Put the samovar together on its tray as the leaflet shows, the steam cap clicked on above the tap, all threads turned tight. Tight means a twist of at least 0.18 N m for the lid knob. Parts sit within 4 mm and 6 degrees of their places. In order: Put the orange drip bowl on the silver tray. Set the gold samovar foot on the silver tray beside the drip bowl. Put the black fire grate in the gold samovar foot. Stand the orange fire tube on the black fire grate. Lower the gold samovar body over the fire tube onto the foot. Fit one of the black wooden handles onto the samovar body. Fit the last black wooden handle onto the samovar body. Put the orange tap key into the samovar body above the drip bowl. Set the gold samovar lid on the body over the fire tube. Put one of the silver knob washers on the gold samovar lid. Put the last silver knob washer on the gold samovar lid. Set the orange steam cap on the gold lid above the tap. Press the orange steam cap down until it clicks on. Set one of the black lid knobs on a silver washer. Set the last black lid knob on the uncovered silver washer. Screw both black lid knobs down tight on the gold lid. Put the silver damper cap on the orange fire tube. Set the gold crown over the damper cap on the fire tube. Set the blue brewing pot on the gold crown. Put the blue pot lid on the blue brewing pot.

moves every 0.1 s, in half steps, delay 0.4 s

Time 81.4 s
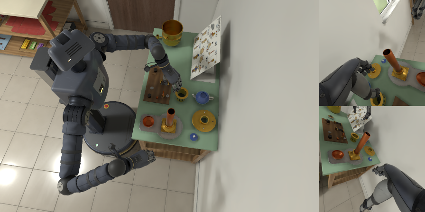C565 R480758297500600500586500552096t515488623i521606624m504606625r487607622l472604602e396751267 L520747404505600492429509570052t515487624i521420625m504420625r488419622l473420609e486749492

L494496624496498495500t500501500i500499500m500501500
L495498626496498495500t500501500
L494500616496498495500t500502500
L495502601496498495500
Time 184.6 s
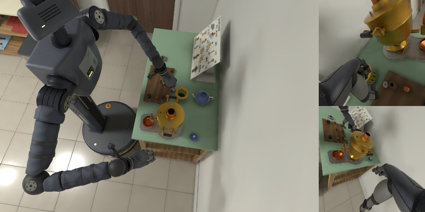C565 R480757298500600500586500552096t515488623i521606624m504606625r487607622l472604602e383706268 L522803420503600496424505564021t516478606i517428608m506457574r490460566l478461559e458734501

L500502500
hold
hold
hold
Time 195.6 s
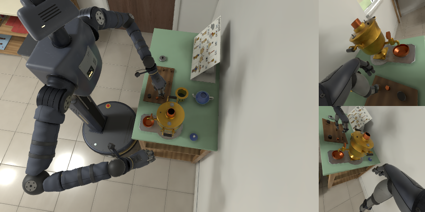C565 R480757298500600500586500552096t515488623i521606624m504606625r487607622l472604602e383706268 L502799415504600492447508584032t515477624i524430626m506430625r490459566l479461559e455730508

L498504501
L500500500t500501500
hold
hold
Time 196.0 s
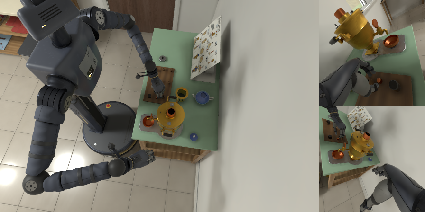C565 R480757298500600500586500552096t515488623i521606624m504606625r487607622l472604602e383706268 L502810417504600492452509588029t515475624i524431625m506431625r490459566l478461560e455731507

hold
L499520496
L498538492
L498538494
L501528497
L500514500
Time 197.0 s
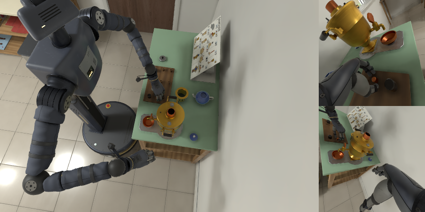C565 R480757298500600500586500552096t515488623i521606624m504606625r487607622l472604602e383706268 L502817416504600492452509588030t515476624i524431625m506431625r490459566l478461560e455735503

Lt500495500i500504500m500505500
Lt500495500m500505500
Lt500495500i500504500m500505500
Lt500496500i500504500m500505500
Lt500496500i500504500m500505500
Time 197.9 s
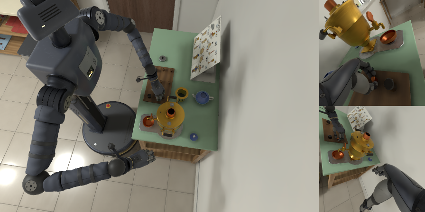C565 R480757298500600500586500552096t515488623i521606624m504606625r487607622l472604602e383706268 L502818416504600492452509588014t515468624i524438625m506440626r490459566l478461560e455735503

Lt500493498i500502499m500504498
Lt501482494i499505497m500509497r500500498l501500498
L499494498t502480494i499505497m500510497r500500497
L494466494t502480493i498508497m499510496l501500497e501490510
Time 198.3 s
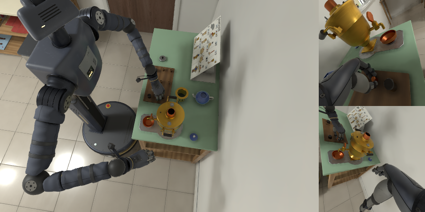C565 R480757298500600500586500552096t515488623i521606624m504606625r487607622l472604602e383706268 L502818416504600492452509588012t515468625i524441626m506441626r490459566l478461560e455735503

L487434485t502480493i498509497m499511495r500500497l501500497
L476410470m499512495r500500497
L465400457l501500497
L462394447500498500500t501479492m499512494r500500497
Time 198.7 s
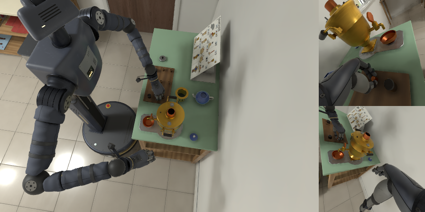C565 R480757298500600500586500552096t515488623i521606624m504606625r487607622l472604602e383706268 L501815415504600492452509588008t516465624i524441625m507442626r490459563l479461558e455734504

L462394443t502476491i498511496m499513494l500500498
L470400434500498500500t502474489i498512495m499514493r499500497l500500498
L480406425t502473488i497513495m500514493l500499498
L491414415501498502500t501476490i497511495m500513493r500499498
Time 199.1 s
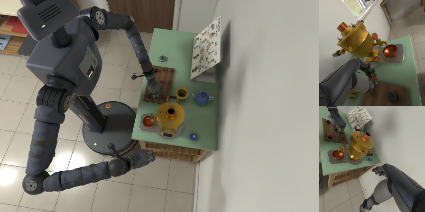C565 R480757298500600500586500552096t515488623i521606624m504606625r487607622l472604602e383706268 L494794407504600492452509587008t516465624i524442625m506443626r491460560l480461555e454733506

L499420406t500481493i498509497m500510495l500499499e558522401
L505426399500498500500l500499499e561516390
L516434400r499499499
L547444419t500481493l500499499
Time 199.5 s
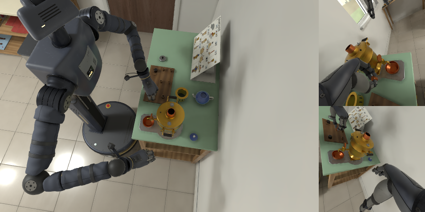C565 R480757298500600500586500552096t515488623i521606624m504606625r487607622l472604602e383706268 L490773391504600492450509586007t516464624i523442625m506443625r490460558l479460552e460739494

L574456444500498500500
L573484472r500498499
L552510491t500478492i498511496m500512494l500499500
L528514501t501476490i497512495m500513493
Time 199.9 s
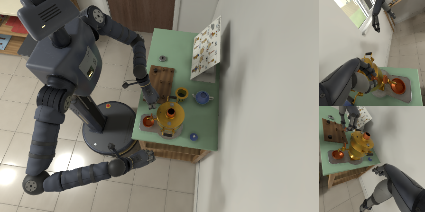C565 R480757298500600500586500552096t515488623i521606624m504606625r487607622l472604602e383706268 L494759370504600493450509586007t516465624i524442625m505443625r490458557l479459551e473740471

L511506503t500481493i498509497m500510495
hold
hold
hold
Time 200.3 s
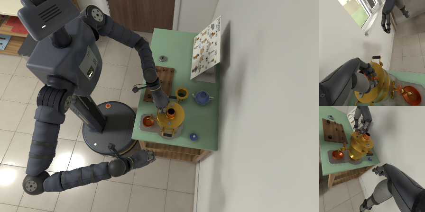C565 R480757298500600500586500552096t515488623i521606624m504606625r487607622l472604602e383706268 L506758366504600493449508586007t516465624i524442625m505443625r490457556l478458551e477737466

hold
hold
L497502499503500497500
L499508498507500496500
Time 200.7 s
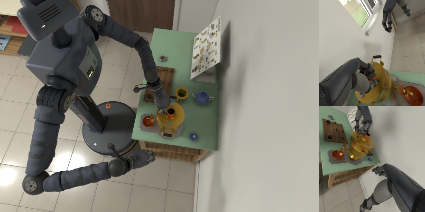C565 R480757298500600500586500552096t515488623i521606624m504606625r487607622l472604602e383706268 L507758366505600493449509585007t516465624i524442625m505443625r490457556l478458551e477737466

L499516498
L500522500502500499500
L498522501t499481493m500511494
L500516500
L500508500
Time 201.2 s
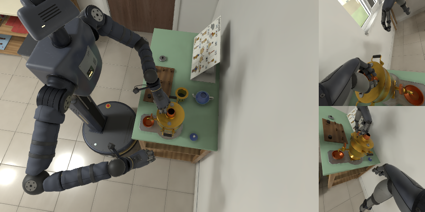C565 R480757298500600500586500552096t515488623i521606624m504606625r487607622l472604602e383706268 L507759366506600495449507586007t516465624i524442625m505443625r490457556l478458551e477737465

L500502500
Lt499479492i498510496m500512494
Lt500476490i498512495m500513493
Lt500481493i498509497m500511495
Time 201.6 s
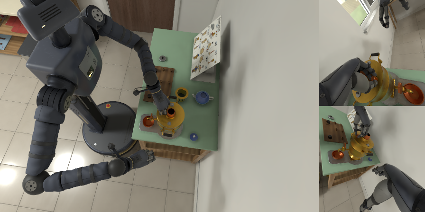C565 R480757298500600500586500552096t515488623i521606624m504606625r487607622l472604602e383706268 L506763366506600496449507586007t516465624i524442625m505443625r490457556l478458551e476738465

Lt500493498i499503499m500504498
Lt500501500i500499500m500499500
Lt500502500i500497500m500498500
Lt500503500i500496500m500497500
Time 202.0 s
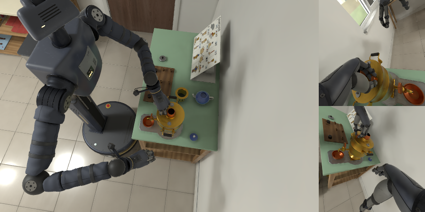C565 R480757298500600500586500552096t515488623i521606624m504606625r487607622l472604602e383706268 L506763366506600496449507586007t515465624i524442625m505443625r490457556l478458551e476738465

Lt500504500i500496500m500497500
Lm500497500
Lt500502500i500499500r500501501l500501501
L500496500m500498500r500501502l500500503
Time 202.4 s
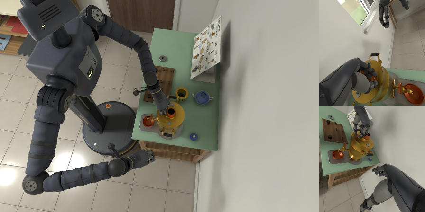C565 R480757298500600500586500552096t515488623i521606624m504606625r487607622l472604602e383706268 L506763366506600496449507586012t515467625i524440625m505441625r490457556l478458551e476738465

L500480500m501499500r500502506l500501504
L500464500m501499500r500501504l501502506
L500472500r500502506
L500488500r500501505l500501502
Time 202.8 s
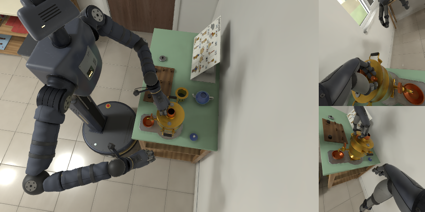C565 R480757298500600500586500552096t515488623i521606624m504606625r487607622l472604602e383706268 L506763366506600496449507586018t515470624i524437625m505438625r490458557l478458552e476738465

L500496500l500500502
hold
Lr500500501
hold
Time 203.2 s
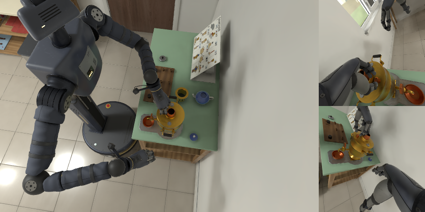C565 R480757298500600500586500552096t515488623i521606624m504606625r487607622l472604602e383706268 L507758366506600496449507586018t515470624i524437625m506437625r490459563l478460557e478736465

Ll501501501
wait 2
Lt500495500i500505500m500505500
hold
Lt500495500i500505500m500505500
Lt500497500m500502500
Lt501492498i499504499m500504499r500500499l500500499
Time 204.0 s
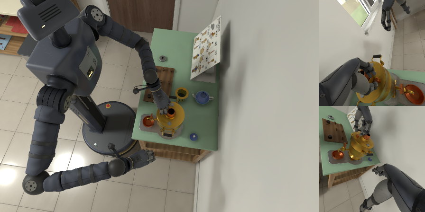C565 R480757298500600500586500552096t515488623i521606624m504606625r487607622l472604602e383706268 L507758366506600496449507586017t515470625i524437625m506437625r490460566l479461560e478736465

Lt500497500i500502500m500502500r499500500l500499500
Lt500493498i499503499m500504499r500500499l500500499
Lt499502501i500500501m500500501r500500501l500500501
L498504501
